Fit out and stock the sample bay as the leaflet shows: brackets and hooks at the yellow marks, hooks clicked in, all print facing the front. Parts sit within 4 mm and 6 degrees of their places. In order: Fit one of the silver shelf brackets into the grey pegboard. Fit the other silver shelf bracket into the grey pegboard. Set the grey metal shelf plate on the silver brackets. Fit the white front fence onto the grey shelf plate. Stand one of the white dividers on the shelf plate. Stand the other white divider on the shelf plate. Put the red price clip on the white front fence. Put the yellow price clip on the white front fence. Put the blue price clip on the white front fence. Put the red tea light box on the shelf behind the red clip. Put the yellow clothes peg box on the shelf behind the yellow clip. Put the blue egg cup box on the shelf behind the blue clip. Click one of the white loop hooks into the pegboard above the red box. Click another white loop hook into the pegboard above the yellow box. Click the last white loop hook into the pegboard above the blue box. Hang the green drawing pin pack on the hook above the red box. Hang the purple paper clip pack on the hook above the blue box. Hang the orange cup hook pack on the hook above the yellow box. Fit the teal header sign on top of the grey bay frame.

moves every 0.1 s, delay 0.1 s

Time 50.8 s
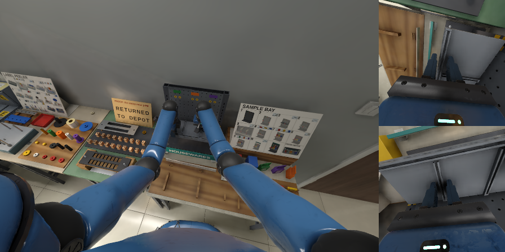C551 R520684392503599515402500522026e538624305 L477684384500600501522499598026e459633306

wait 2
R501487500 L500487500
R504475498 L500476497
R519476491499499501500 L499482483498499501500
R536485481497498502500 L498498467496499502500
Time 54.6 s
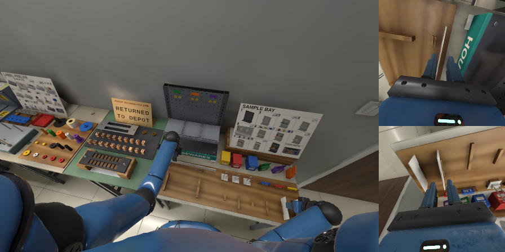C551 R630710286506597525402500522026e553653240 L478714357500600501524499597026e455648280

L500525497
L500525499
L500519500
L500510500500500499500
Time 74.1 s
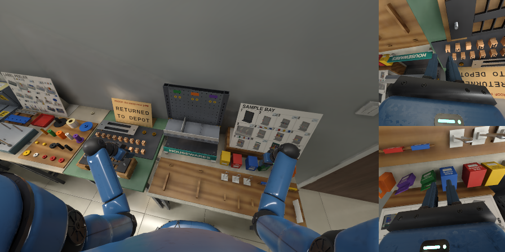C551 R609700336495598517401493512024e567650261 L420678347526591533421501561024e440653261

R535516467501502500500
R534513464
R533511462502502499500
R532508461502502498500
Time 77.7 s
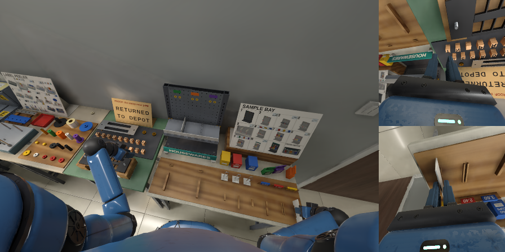C551 R645721282506596526402500522006e566652244 L420678347526591533421501561024e440653261

hold
hold
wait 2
R500489500
R499478501
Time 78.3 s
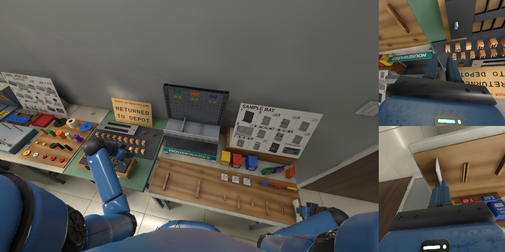C551 R645721282506596526402500522002e566652244 L420678347526591533421501561024e440653261

R493472508499499500500
R486470516499498501500
R477474526500498503500
R470479534500497504500
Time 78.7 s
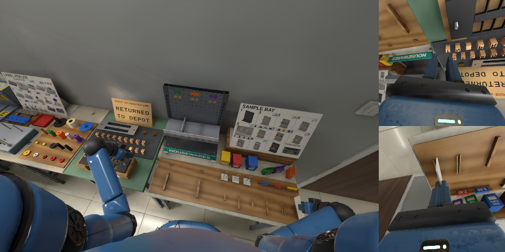C551 R642709285505597525402500521002e564653244 L420678347526591533421501561024e440653261

R466483537499497503500
R464484537499497503500
R462485535499497503500
R461485533499497503500
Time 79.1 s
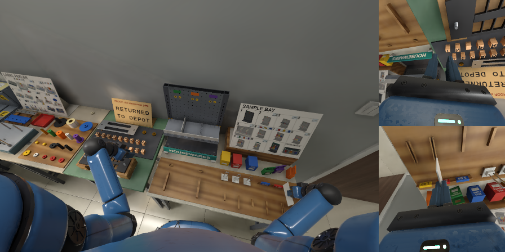C551 R630702299501597523402497518002e561653245 L420678347526591533421501561024e440653261

R461485532499497503500
R461483532499497502500
R461481532
R462480531500498500500
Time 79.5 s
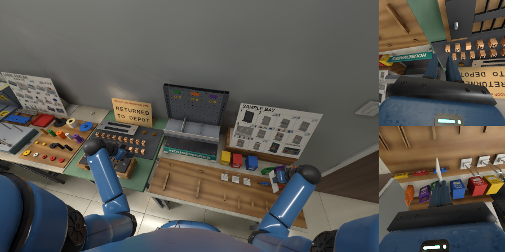C551 R611694315496598521401494513002e560653246 L420678347526591533421501561024e440653261

R462480531499498500500
R463479531500499500500
R464478532500500499500
R464478532501500499500
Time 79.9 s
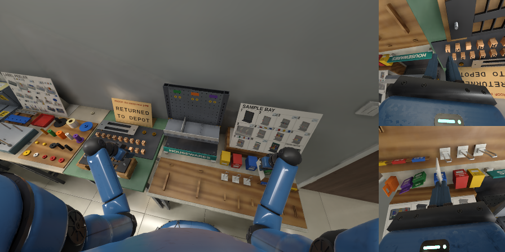C551 R595685329497598520401495511002e560653251 L420678347526591533421501561024e440653261

R464479533501500499500
R464480534501501499500
R464481535502502498500
R464482534
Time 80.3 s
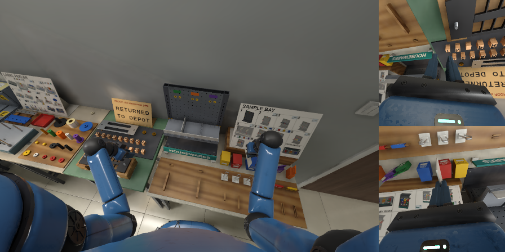C551 R579676344500598520401497512002e560651261 L420678347526591533421501561024e440653261

R464483534502501499500
R464484535503502499500
R463485535503503499500
R461486533503502499500
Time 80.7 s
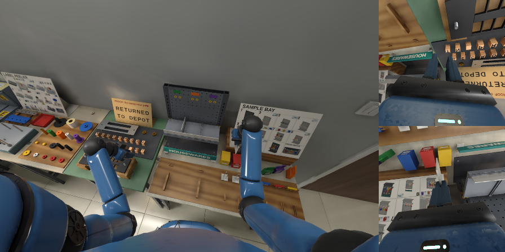C551 R566670357503597523401499514002e556647274 L420678347526591533421501561024e440653261

R460487532503502499500
R460487532503502499500
R459488530503502500500
R457490528503502500500
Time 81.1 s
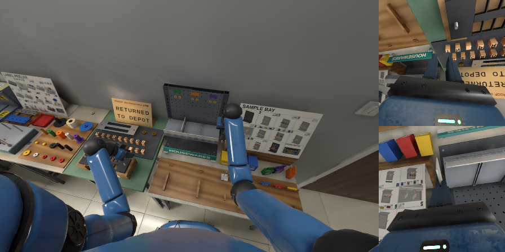C551 R546663374506596527402501518002e549641286 L420678347526591533421501561024e440653261

R456494526503502500500
R458500524504501500500
R469511517
R482520509501500500500
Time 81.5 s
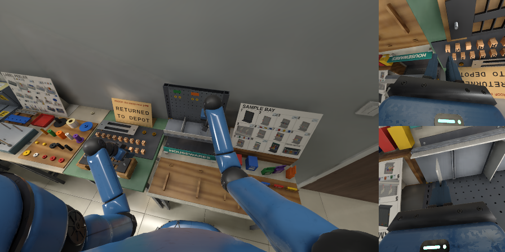C551 R528661386507595531402501521002e541633295 L420678347526591533421501561024e440653261

R491521504
R496517502
R499511500
R499507500
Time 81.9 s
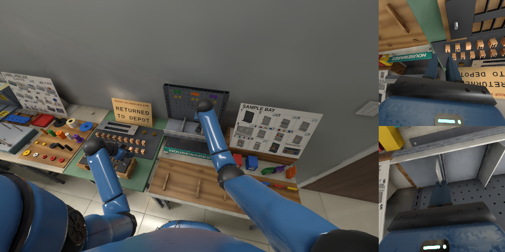C551 R522669389507595531402501521002e538632296 L420678347526591533421501561024e440653261

R499504500
hold
R500501500
hold
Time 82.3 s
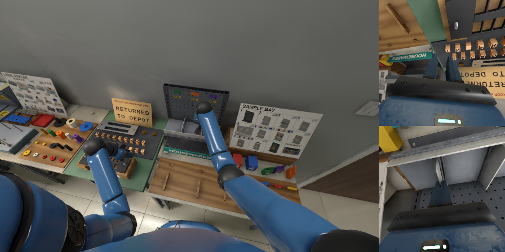C551 R522671389507595531402500521002e538633296 L420678347526591533421501561024e440653261

hold
hold
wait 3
R499500499
R497501499
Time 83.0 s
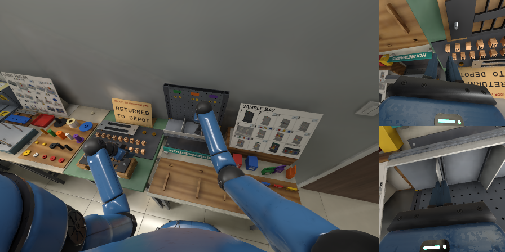C551 R522672389507595531402500521002e538633296 L420678347526591533421501561024e440653261

R495501499
R494501499
R496503499
R499505500
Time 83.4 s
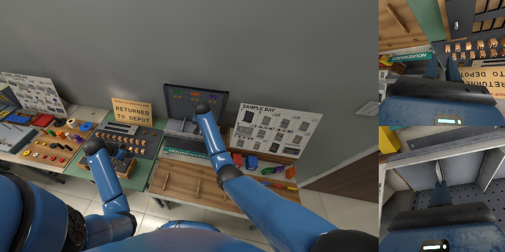C551 R520672389507595531402500521002e537633296 L420678347526591533421501561024e440653261

R500505500
R500504499
R500502498
R500502499498500501500
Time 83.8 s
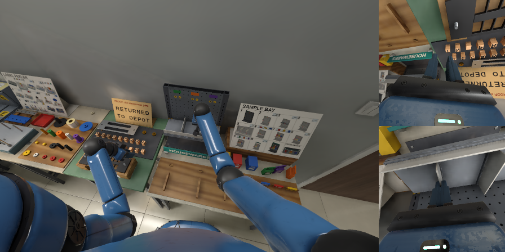C551 R519675389507595531402501521002e537633295 L420678347526591533421501561024e440653261

R500503500496500501500
R500504501495500501500
R501503500496500501500
hold
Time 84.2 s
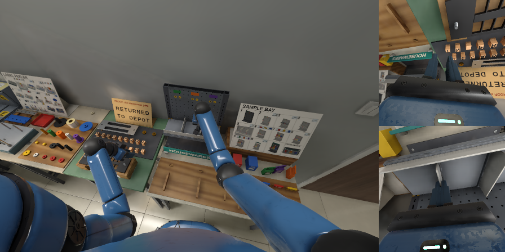C551 R519676389506596526402500521002e537631297 L420678347526591533421501561024e440653261

hold
R500501499499501500522
hold
hold
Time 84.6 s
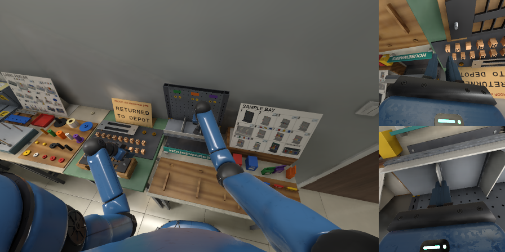C551 R520676389506597526402500522002e537631298 L420678347526591533421501561024e440653261

hold
hold
R500499501500500500500
hold
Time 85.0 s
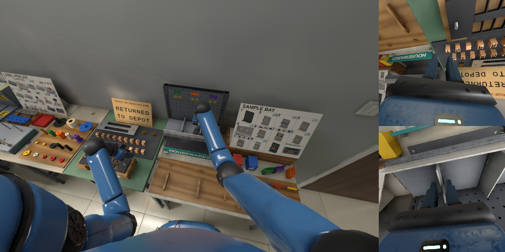C551 R520676389506597525402500522024e537631298 L420678347526591533421501561024e440653261

R500499500
hold
hold
hold
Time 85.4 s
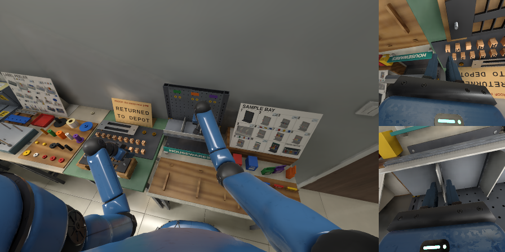C551 R520676389506597525402500522024e537630298 L420678347526591533421501561024e440653261

hold
R500488499
R502476499500499500500
R511472494500496499500
R522477488498493498500
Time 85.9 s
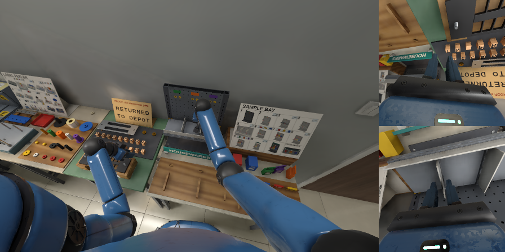C551 R520671389505597525402500521024e537630299 L420678347526591533421501561024e440653261

R533490482497489498500
R540502477497486498500
R544510474497484498500
R543512473497484498500
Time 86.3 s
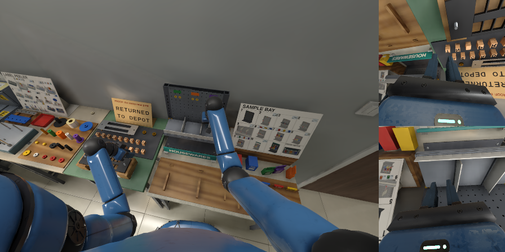C551 R531665383505597523400503508024e544635294 L420678347526591533421501561024e441653261

R541513472496484498500
R540514472496484498500
R539515473497484498500
R540516473497484498500
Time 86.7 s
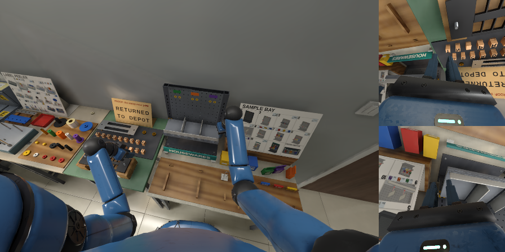C551 R549671371502598519402505483024e552642283 L420678347526591533421501561024e440653261

R541518474497484499500
R541519476497484499500
R541520478497484499500
R540521480497484500500
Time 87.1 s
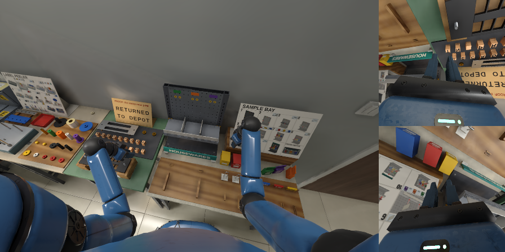C551 R567678359499599515409505459024e559647274 L420678347526591533421501561024e440653261

R540522481497485501500
R541523481497486501500
R541523481498486501500
R540523481499486501500
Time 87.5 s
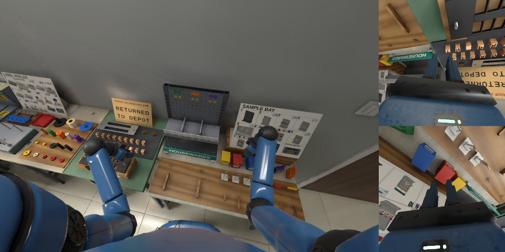C551 R587689349494599510423502437024e564648269 L420678347526591533421501561024e440653261

R540522479499487502500
R540521477499487502500
R539520476500486502500
R537519474501486502500
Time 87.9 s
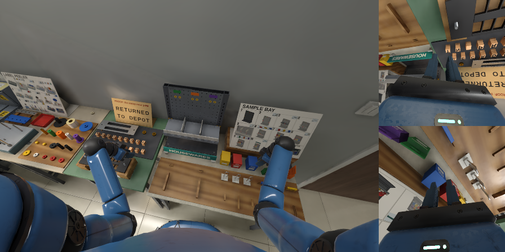C551 R604699339489599506437498422024e570648267 L420678347526591533421501561024e440653261

R537518472501486502500
R536517470501485502500
R533516468502486502500
R529515469503487501500
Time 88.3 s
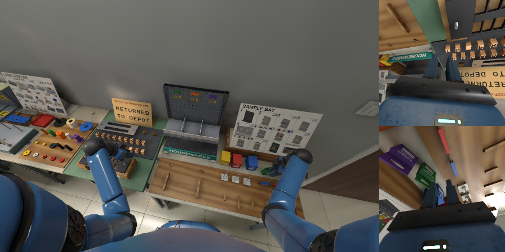C551 R619707328484599505454497411024e576647265 L420678347526591533421501561024e440653261

R522511476502490501500
R514506484501493501500
R508504490501496500500
R505502494501498500500
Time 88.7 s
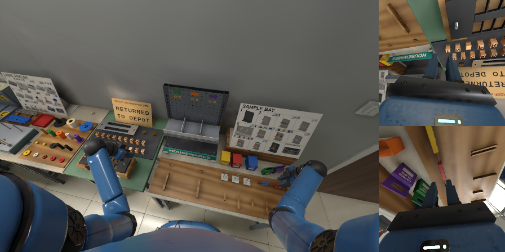C551 R630713316480598506471499404024e580646262 L420678347526591533421501561024e440653262

R502501496500498500500
R502500498
R501501498
hold
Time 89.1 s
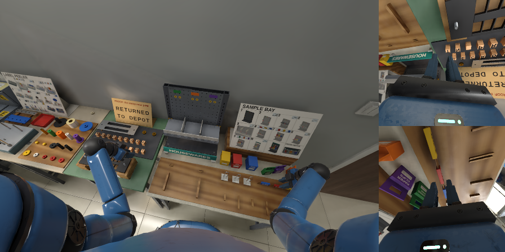C551 R632713314480598506474500403024e581646262 L420678347526591533421501561024e440653261

hold
hold
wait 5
R501509500500497500500
R501519501500495500500
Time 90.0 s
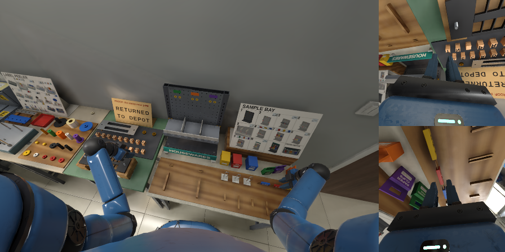C551 R632714314480598506474500404024e581646262 L420678347526591533421501561024e440653261

R500522501
R500521500
R500517500
R500512500
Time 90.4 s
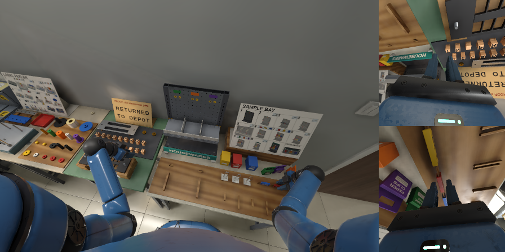C551 R632723314479598504478500402024e583645263 L420678347526591533421501561024e440653261

R500506500500499499500
hold
hold
R500500500500500500476
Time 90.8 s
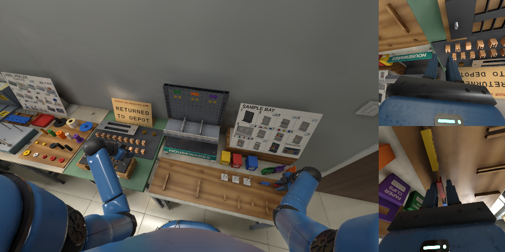C551 R632726314480598504479500402024e584645264 L420678347526591533421501561024e440653261

hold
hold
hold
hold
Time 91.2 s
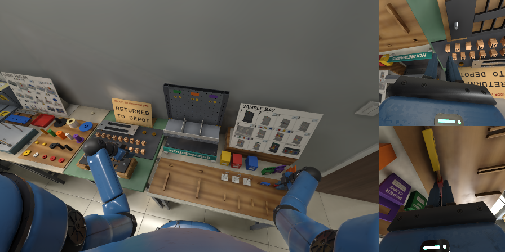C551 R632726314480598504479500402010e584645264 L420678347526591533421501561024e440653261

hold
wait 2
R500488498
R499476499
R492470505500500501500
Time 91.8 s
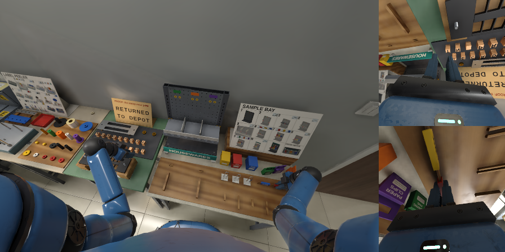C551 R632724314480598504479500402009e583645263 L420678347526591533421501561024e440653261

R483467513
R473469522499500502500
R466473528498500502500
R462476530498499502500
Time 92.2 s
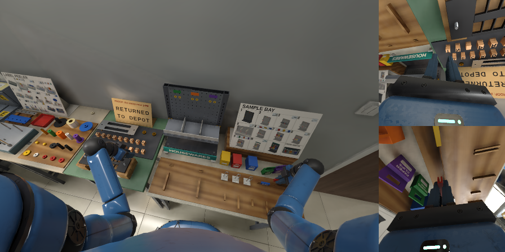C551 R627712318480598504479500402009e579647264 L420678347526591533421501561024e440653262

R460478530498499501500
R459479529499499501500
R458480528499499501500
R457480527
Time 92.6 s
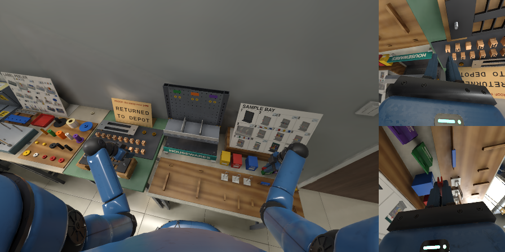C551 R611702331478598501480496402009e574647268 L420678347526591533421501561024e440653261

R458479526500499500500
R458479526501498500500
R458479526501498500500
R457478525502498500500
